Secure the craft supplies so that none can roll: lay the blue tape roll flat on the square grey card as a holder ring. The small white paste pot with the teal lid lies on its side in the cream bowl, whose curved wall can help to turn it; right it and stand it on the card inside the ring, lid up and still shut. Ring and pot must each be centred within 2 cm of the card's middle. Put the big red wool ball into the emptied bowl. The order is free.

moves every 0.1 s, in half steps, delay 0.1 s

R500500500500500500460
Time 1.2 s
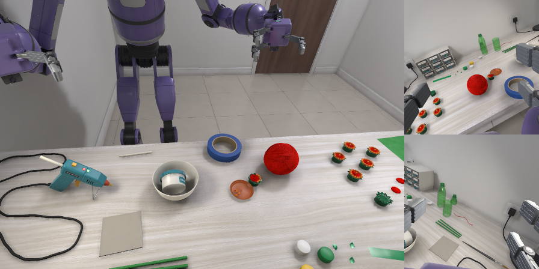C540 R423546331563514424423501436128e356583444 L565559427487516402402511515128e516560549

R504504502504500498460
R510508505512500495460
R521518511522498495500
R531528516530498492500
R541536519534500492460
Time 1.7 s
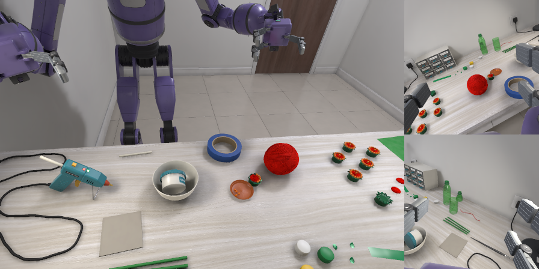C540 R426549333564520426423512437117e359583444 L565558427487516402402511515128e516560549

R545540521536502492460
R549542519538502494465
R549542517538504496500
R547540513536506496500
R547542513536506498500
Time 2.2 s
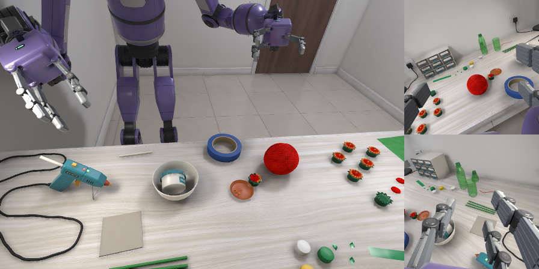C540 R439561338565539435424538448053e370586441 L565558427487516402402511515128e516560549

R547538511536508500500
R545536507536510500500
R540534503536512502500
R538534504536512504500
R538530502534514504500
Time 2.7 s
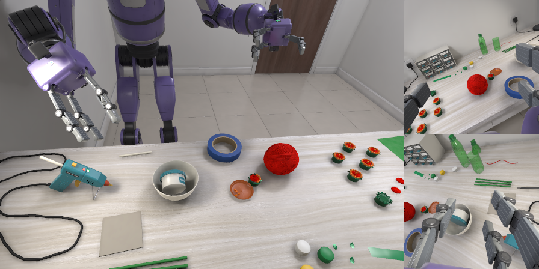C540 R452572340559561447420554474053e386585432 L565558427487516402402511515128e516560549

R536528500532516506500
R534526498533516508500e525478454
R532524496533518508500e502470444
R530524494531520508500e496466440
R528522496529522508500e498464442
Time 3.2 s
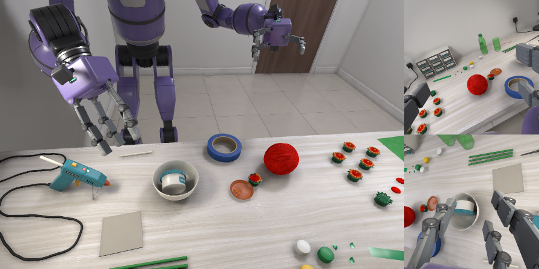C540 R461579339547579460415553505053e392578419 L565558427487516402402511515128e516560549

R528520496529522508500e502462442
R528518494529522508500e508458443
R526516492527524508500e510456445
R526514492525526508500e513454447
R526516494525526508500e517452451
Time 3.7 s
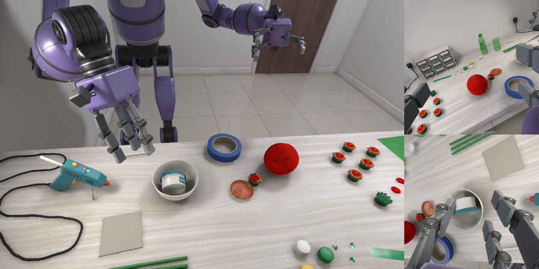C540 R469585337532591474417540538053e394567404 L565559427487516402402511515128e516560549

R524514494525526508500e519450455
R524512494524528506500e521450459
R524512494522528507500e523452460
R524512494521528509500e526450462
R524512496521528509500e528450466
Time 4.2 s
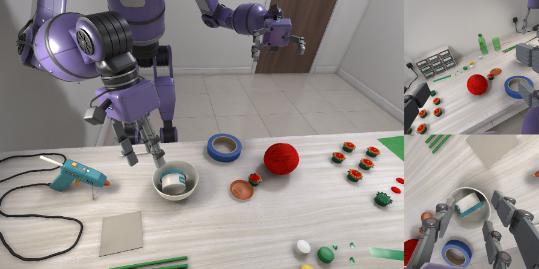C540 R475588335521597487427524564053e399556394 L565559427487516402402511515128e516560549

R524512496520530507500e537456478
R522512497518532507500
R524512498518530507500
R522514501519530509500
R522516501517532509500
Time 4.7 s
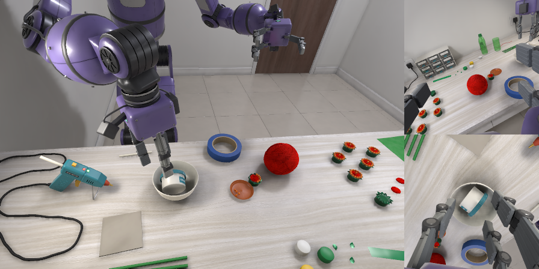C540 R482592334511599503450503587053e413543388 L565559427487516402402511515128e516560549

R520516503517532509500
R516518503516532507500
R512518503514530507500
R508516503510526507500
R506512504508520505500
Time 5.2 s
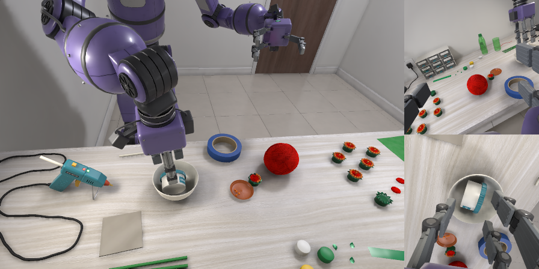C540 R486597335506599516478486597053e426535389 L565559427487516402402511515128e516560549

R502508504506510504500
R500502500
R500500498498500500500
R500500500
R500500500500500500500
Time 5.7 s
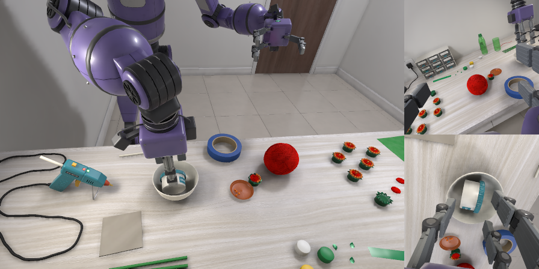C540 R486598335506598517483484597053e428533389 L565559427487516402402511515128e516560549

R500500500
hold
R500510502
R500522502
R500532504
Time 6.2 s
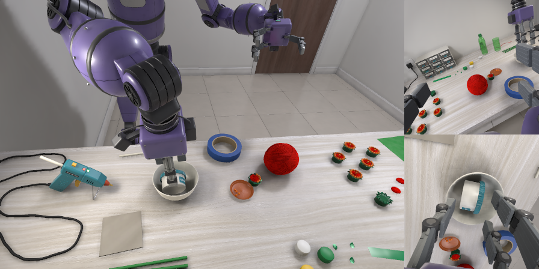C540 R486599336506598518483484597053e429533389 L565558427487516402402511515128e516560549

R502534506
R502532506
R500528504500500500475
R500520502
R502512502
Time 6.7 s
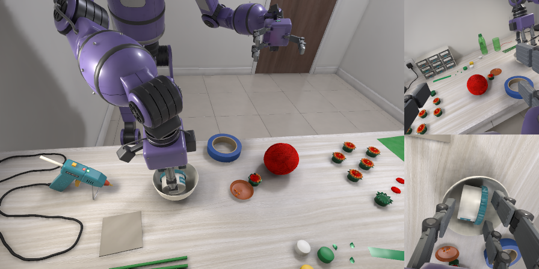C540 R487608337506598518483483597053e431534391 L565558427487516402402511515128e516560549

hold
hold
R500500500
hold
hold
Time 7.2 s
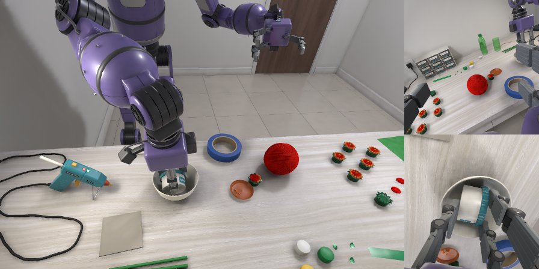C540 R487609337506598518483483597038e432534391 L565558427487516402402511515128e516560549

hold
R500488500
R498466498
R498450494498498500500
R498444494498494502500
R496446494496486506500
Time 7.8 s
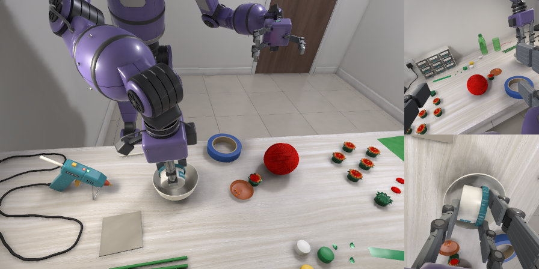C540 R486600336505598517481484597038e428534389 L565558427487516402402511515128e516560549

R493454488495476512500
R489466485493470514500
R487474481493466514500
R485484481493466514500
R485490481495466514500
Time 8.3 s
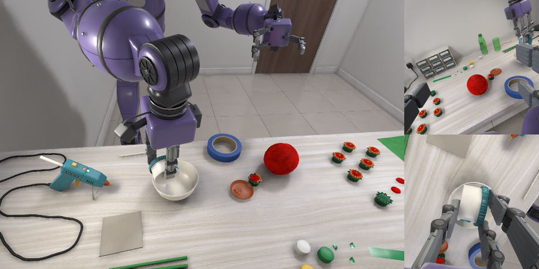C540 R483591332488599510456486589038e434524388 L565558427487516402402511515128e516560549

R483496481495464514500
R483498481495464514500
R483502485497464512500
R483504485499466512500
R481506485499466512500
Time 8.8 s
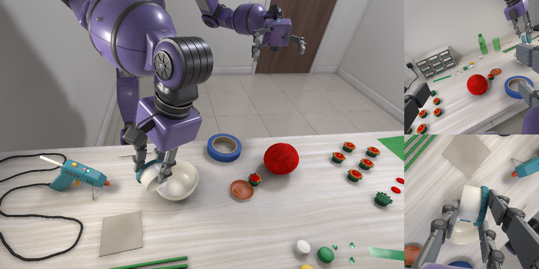C540 R479591328475597501433482572038e438521389 L565559427487516402402511515128e516560549

R485504487499464512500
R483508489501464512500
R483508489501466512500
R483510489501466512500
R483508489503464512500
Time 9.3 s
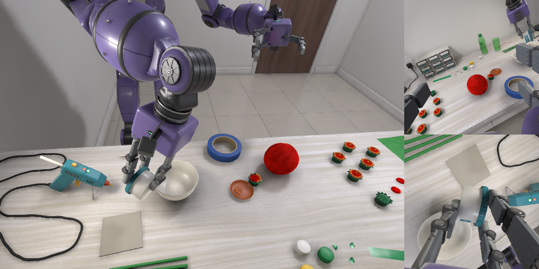C540 R474593324464593490414472543038e437523390 L565559427487516402402511515128e516560549

R483508489503464512500e479508491
R483510489503466512500e479508491
R483512487503466514500e482510495
R483512487503466514500e484514495
R483508485503466514500
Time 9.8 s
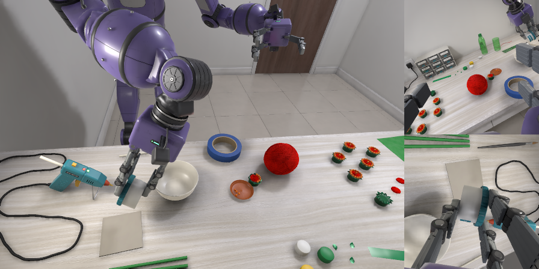C540 R469596321458588480409459511038e432526388 L565559427487516402402511515128e516560549

R483510485503466514500
R483512485503466516500
R483512483503466516500
R485512481503466518500
R485514479503468518500
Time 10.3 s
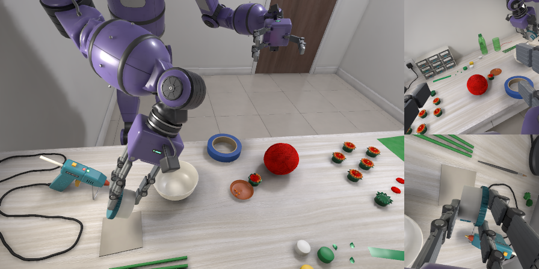C540 R464599316454583468418446480038e428529387 L565558427487516402402511515128e517560549

R484516477501468518500
R484518475501468520500
R486522475503470522500
R488522477501472522500
R493520482501476518500
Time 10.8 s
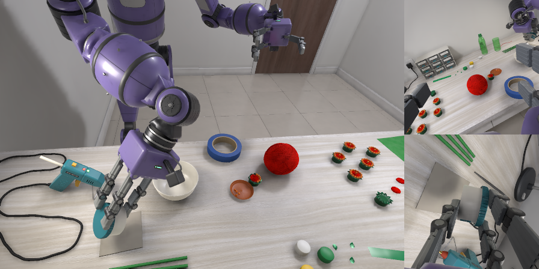C540 R460604310450575457437434459038e430531389 L565558427487516402402511515128e516560549

R497518490501482514500
R498510494501490508500
hold
hold
R500500502500500500500
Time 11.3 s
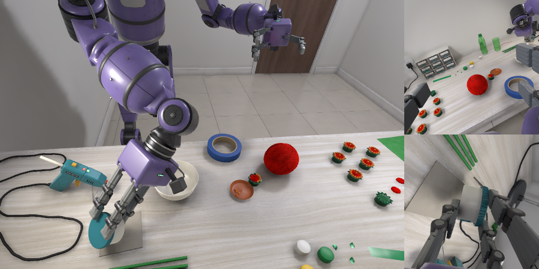C540 R459607308449571452448430452038e433533391 L565558427487516402402511515128e516560549

hold
R500500500
hold
hold
hold
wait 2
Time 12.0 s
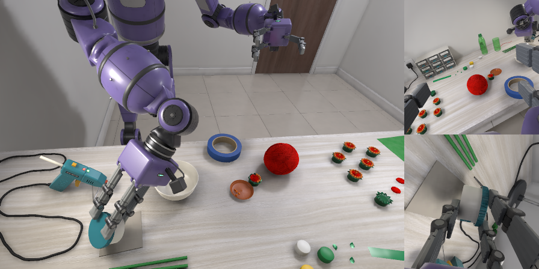C540 R459607308449571452448430452038e433533391 L565559427487516402402511515128e516560549

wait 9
R498508504
R496516506
R498520504
R500514502498500500531
R500508502
hold
